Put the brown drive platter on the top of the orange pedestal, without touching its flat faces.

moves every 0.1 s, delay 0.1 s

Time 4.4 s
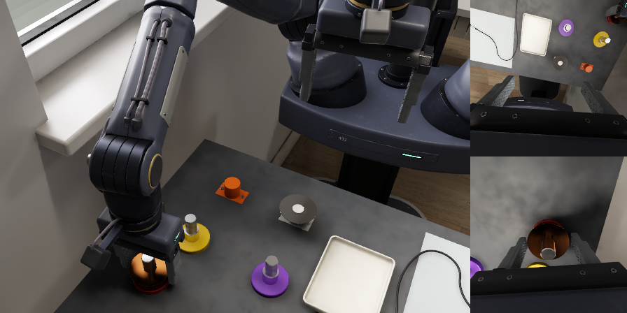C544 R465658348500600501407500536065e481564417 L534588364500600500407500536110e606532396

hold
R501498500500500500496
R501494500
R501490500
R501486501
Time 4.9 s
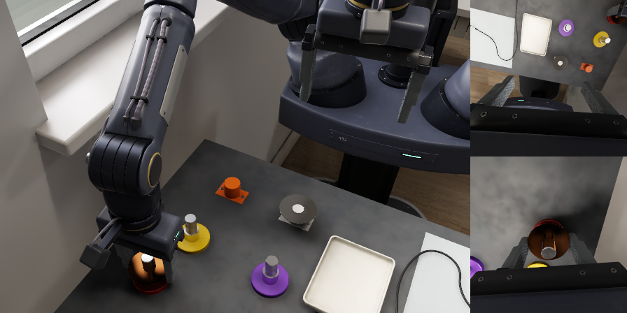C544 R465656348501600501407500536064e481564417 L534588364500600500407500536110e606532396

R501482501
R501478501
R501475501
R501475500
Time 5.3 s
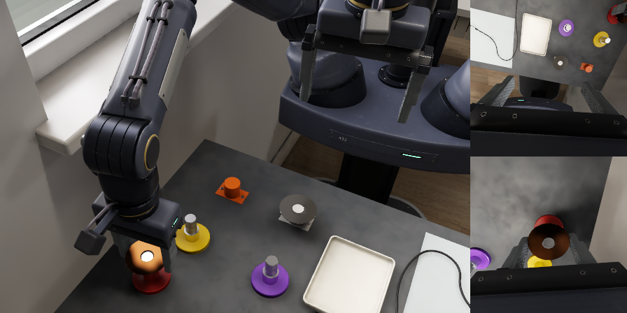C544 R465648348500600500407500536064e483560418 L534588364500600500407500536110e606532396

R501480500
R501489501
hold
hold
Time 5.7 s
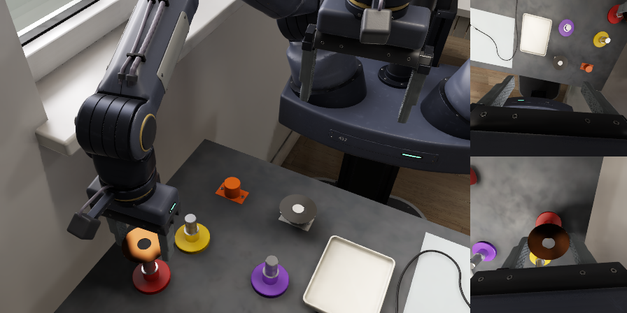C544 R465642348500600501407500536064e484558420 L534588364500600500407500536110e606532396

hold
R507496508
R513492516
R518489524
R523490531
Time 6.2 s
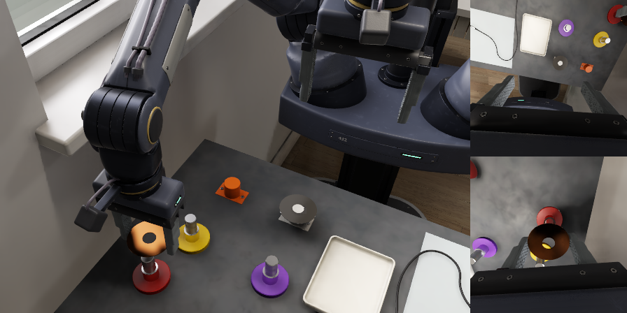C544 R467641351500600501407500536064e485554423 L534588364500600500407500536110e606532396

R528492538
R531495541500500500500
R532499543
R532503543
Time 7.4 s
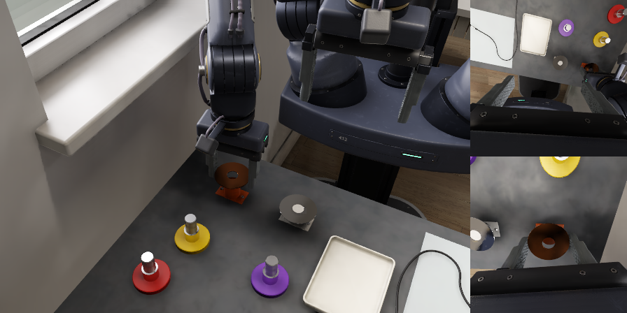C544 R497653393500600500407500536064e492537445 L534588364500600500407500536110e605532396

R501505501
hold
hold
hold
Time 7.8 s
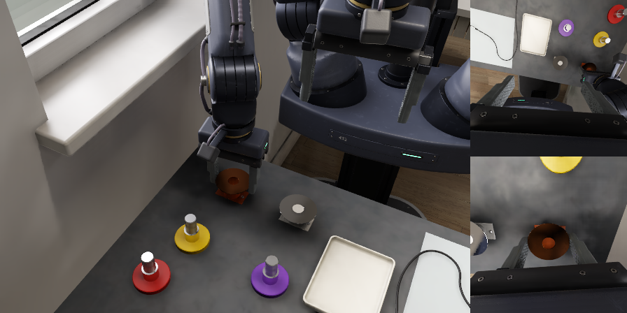C544 R497656393500600500407500536064e492538443 L534588364500600500407500536110e605532396

hold
R500500500
R500501500
R500502500
hold
R501501501
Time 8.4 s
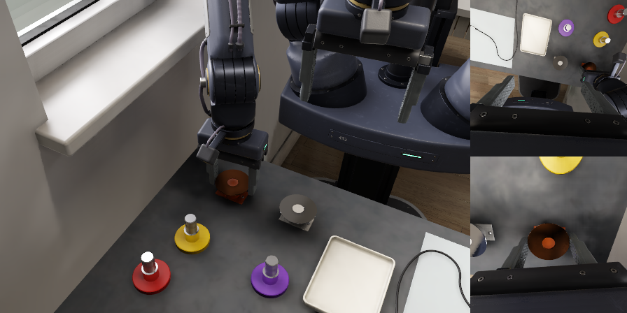C544 R497657393500600500407500536064e491538442 L534588364500600500407500536110e605532396

R501501501
R501501501
R501499501
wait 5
R501499500500500500518
hold
hold
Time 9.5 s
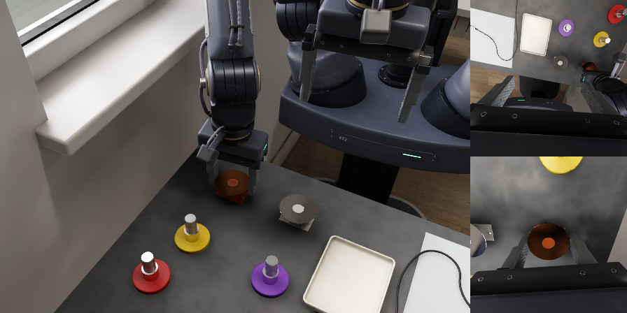C544 R497657393500600501407500536067e491538442 L534588364500600500407500536110e605532396

hold
hold
hold
R501496501
R501490501
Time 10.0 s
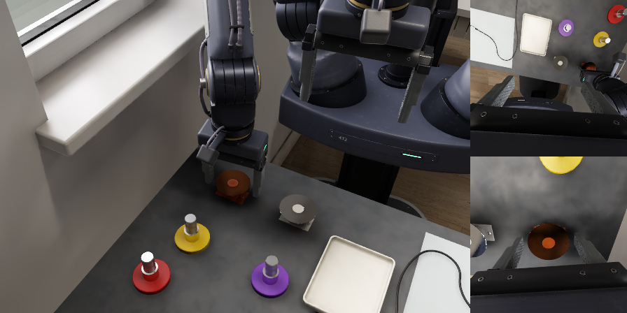C544 R497657393500600501407500536082e491538442 L534588364500600500407500536110e605532396

R501480501
R501469500
R501461500
R501457500
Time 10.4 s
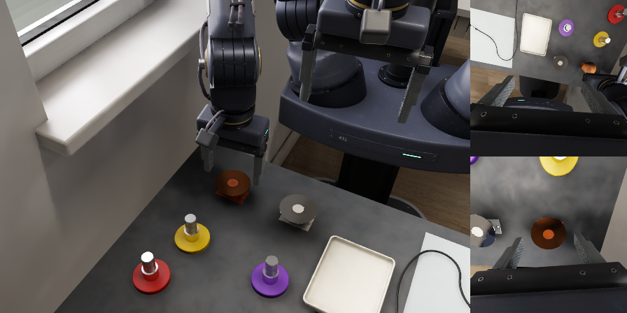C544 R497647393500600500407500536082e494535448 L534588364500600500407500536110e605532396

R501459500
R501465501
R501475501
R501488500
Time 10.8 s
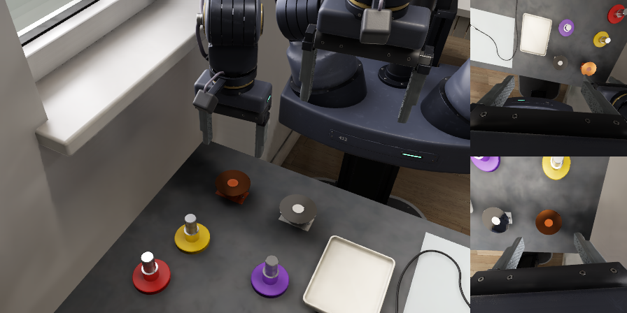C544 R497631393500600500407500536082e499531458 L534588364500600500407500536110e605532396

hold
hold
R501500501
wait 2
R500500501
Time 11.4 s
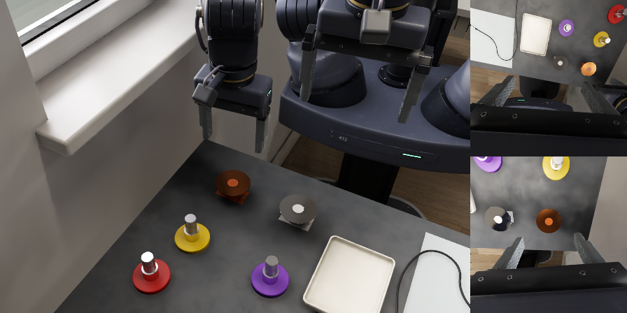C544 R497630393500600501407500536082e500530459 L534588364500600500407500536110e605532396

hold
hold
hold
hold
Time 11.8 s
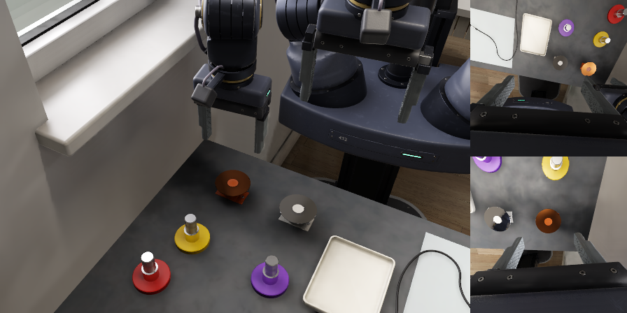C544 R497630393500600501407500536082e500530459 L534588364500600500407500536110e605532396

hold
hold
hold
hold
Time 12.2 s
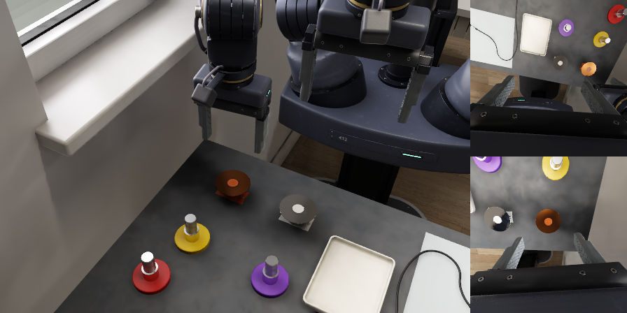C544 R497630393500600501407500536082e500530459 L534588364500600500407500536110e605532396

hold
hold
hold
hold
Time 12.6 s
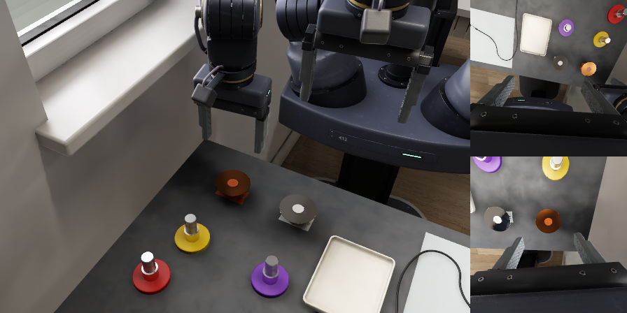C544 R497630393500600501407500536082e500530459 L534588364500600500407500536110e605532396

done
